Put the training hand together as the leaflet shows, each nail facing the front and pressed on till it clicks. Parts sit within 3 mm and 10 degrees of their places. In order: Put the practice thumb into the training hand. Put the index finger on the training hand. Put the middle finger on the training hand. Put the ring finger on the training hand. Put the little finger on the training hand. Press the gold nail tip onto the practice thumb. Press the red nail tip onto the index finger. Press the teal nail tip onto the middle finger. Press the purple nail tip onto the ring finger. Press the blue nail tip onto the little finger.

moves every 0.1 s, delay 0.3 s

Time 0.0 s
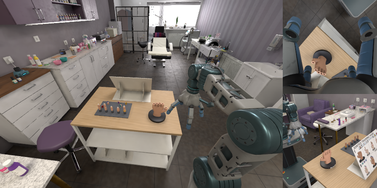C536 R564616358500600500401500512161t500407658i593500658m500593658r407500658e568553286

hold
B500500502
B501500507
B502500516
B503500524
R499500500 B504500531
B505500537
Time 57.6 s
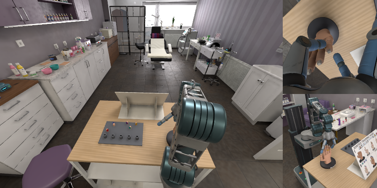C536 R558638360500600500486500599032t500475657i622500640m500526657r377500639e535553295

R446519526500497500500
R446524526500497500500
R447527526500497501500
R448529526501497501500
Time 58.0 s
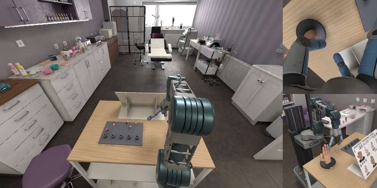C536 R540637369500600500483500598032t500475657i624500639m500526657r376500639e531554299

R449531525501497501500
R449532524501497501500
R451534524501497500500
R454536522501498500500
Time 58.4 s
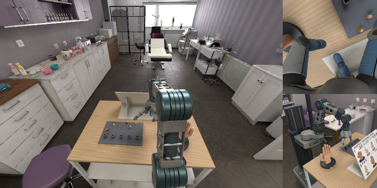C536 R518648380500600499479501598032t500475657i624500638m500526657r376500639e524557312

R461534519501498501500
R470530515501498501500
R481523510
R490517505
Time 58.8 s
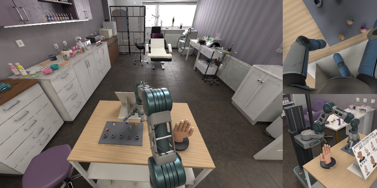C536 R498663390501600499475501597032t500475657i624500638m500526657r376500639e514566326

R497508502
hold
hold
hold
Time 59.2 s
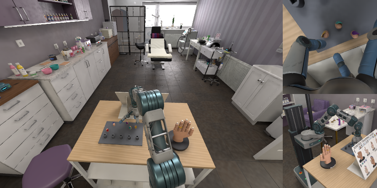C536 R490672394500600499474501597032t500475657i624500638m500526657r376500639e509573333

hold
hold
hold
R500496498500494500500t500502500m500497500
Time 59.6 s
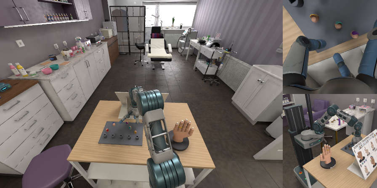C536 R490672394500600500474500597032t500475657i624500638m500526657r376500639e509573333

R500491495500487501500t500507497i499500501m500490496r501500501
R500490491501475501500t500502500i500500499m500498500r499500499
R500491487501465502500t500509496i499500501m500487494r501500501
R499493484501457502500t500498501i501500499m500503502r499500499
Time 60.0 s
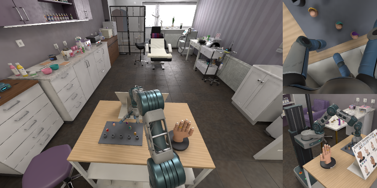C536 R490671393500600500468500595030t500476657i624500638m500524657r376500639e509572333

R500494483501454501500t500506497i497500502m500491496r501500501
R500496482502452501500t500495503i501500499m500507504r499500499e504489487
R500498482502452502500t500496502i501500499
R499500482502452502500
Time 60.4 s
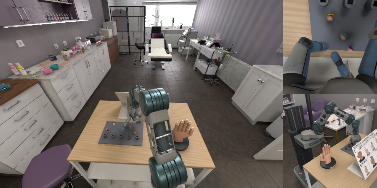C536 R490667388497600501424497565018t500481655i624500638m500518655r377500639e512567328

R500501482503452501500
R500502482504453501500m500501500
R500503482504454501500
R500506485503459501500
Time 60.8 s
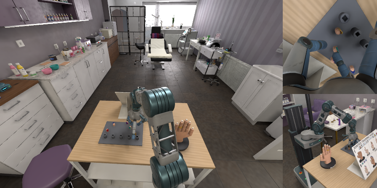C536 R490667380494600501400494499026t500477657i624500638m500522657r376500638e514563323

R500507488503466501500
R500508491502476500500
R500508494501485500500
R500506497
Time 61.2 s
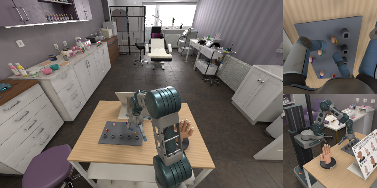C536 R489669373491600502421494439027t500477657i624500638m500523657r376500638e518560319

hold
R500500500500500500500
hold
hold
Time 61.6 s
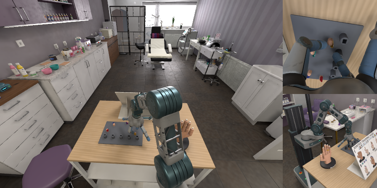C536 R489672371490600502434495425027t500477657i624500638m500523657r376500638e519560319

R501505500500500500500
R501511500500499500500
R500516500
R500518500
R500516500
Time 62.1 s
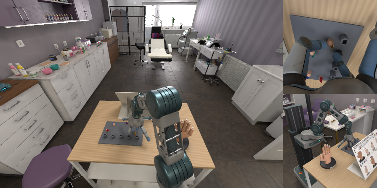C536 R489673371491600502435495424027t500477657i624500638m500523657r376500638e519561320

R500512500
R500506500
hold
hold
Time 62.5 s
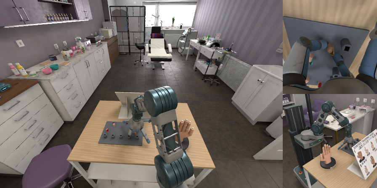C536 R489680371491600502435495424027t500477657i624500638m500523657r376500638e517563324

Rt500506500m500494500
Rt500503499i499500501m500496499
Rt500512494i495500504m500482491r502500502
Rt500505500i500500501m500496500r500500499
Rt500499501m500500501
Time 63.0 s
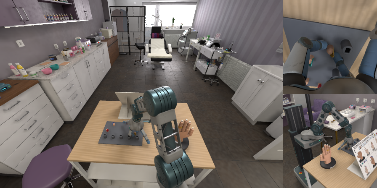C536 R489681371491600502435495424022t500480658i624500638m500520657r376500638e517564325

Rt500509495i498500502m500484492r502500501
Rt500520487i494500505m500467477r505500505
Rt500525482i493500506m500462469r507500506
R500499499t500524484i493500505m500463471r507500505
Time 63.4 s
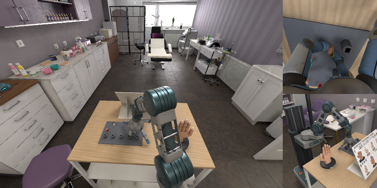C536 R489681371490600502435495424016t500483657i623500639m500518657r376500638e517564325

R500492499i493500505r507500505
R502482500500501500500i493500505m500463471r507500505
R512470499499510500500i493500505r507500505
R524461497498521499500i493500505r507500505
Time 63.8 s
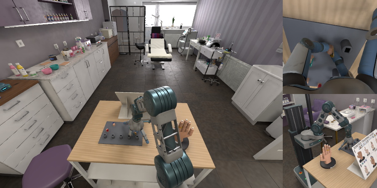C536 R489681371491600502435495424011t500485655i615500645m500515656r384500645e517564325

R535456495497530498500i493500504r507500505
R542455494496536498500i494500503r507500504e519487465
R547456494496540498500
R548457494497542498500i495500502m500462470
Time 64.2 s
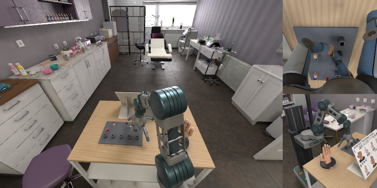C536 R496667370492600503421495439011t500485655i607500651m500515656r392500650e522559317

R549458494497543498500i495500503r504500502
R550459493497544497500i495500502r505500502
R551461493497545497500
R552463493498546497500
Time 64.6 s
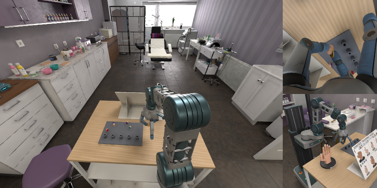C536 R516648367495600503400495493011t500485655i601500654m500515656r398500654e529554302

R554465493499547497500
R554468493499547497500
R554472493500547497500
R554476494500547497500
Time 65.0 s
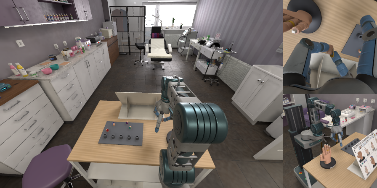C536 R537632364500600502418499557011t500485655i597500656m500515656r402500656e533553292

R554482493501548497500
R554491493502547497500
R552507493502545497500e506500512
R548522494502542497500
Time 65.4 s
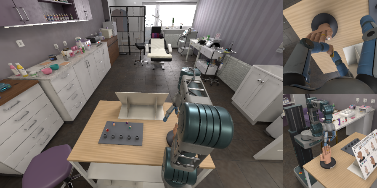C536 R560620360504600501473500596011t500485655i597500656m500515656r403500656e536554291

R534534496502530497500
R519538497501517498500
R508531498501507499500
R503521500501502499500
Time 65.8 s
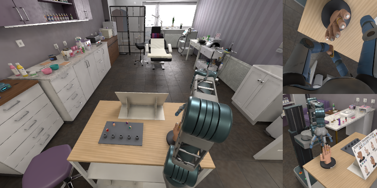C536 R581624357508600500535497594011t500485655i597500656m500515656r403500656e539553295

R501510500
hold
hold
hold
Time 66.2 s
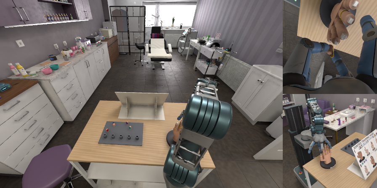C536 R584636357509600500544496590011t500485655i597500656m500515656r403500656e541554298

R500507499
R501512499
R501513499
R500512500t500523486m500462469
R500510500
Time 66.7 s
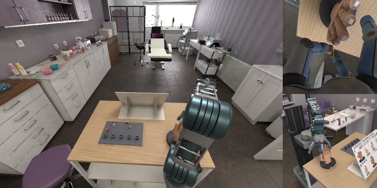C536 R584637357510600500544496590011t500485655i597500656m500515656r403500656e541554298

R500508500
R500507500
R500508500
R500509500
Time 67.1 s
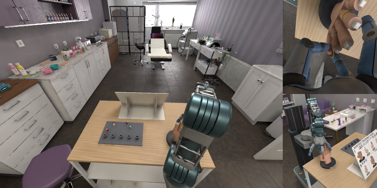C536 R584642357510600500544496590011t500485655i597500656m500515656r403500656e542554299

R500509500
R500508500
R500505499
hold
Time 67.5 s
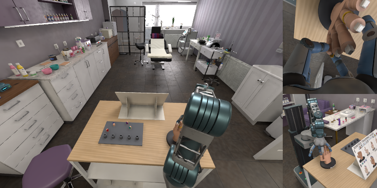C536 R585644357510600501544495590011t500485655i597500656m500515655r403500656e542554300

R500505500
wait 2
R500502500t500512494m500479487
R500500500t500501500m500501500
R500500500t500498500m500502500
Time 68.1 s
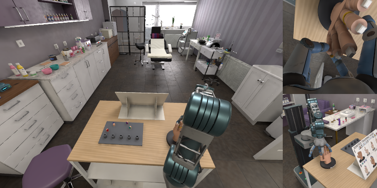C536 R585645357510600501544495590011t500485655i597500656m500515655r403500656e542554300

R500499500t500498500m500502500
R500492500
R500482500t500499500i502500499m500501500r498500499
R496467500t500499500i503500498r497500498
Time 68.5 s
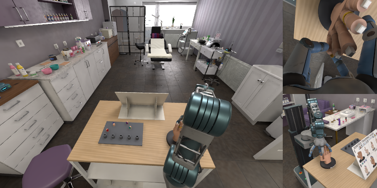C536 R584645357509600500544496590016t500483655i597500656m500518656r403500656e542554300

R490456501499498500500
R474454504499495500500t500498501i511500495m500502500r489500494
R458459506499493501500t500497502i518500490m500503501r484500491
R445472508499491501500m500503501r486500491
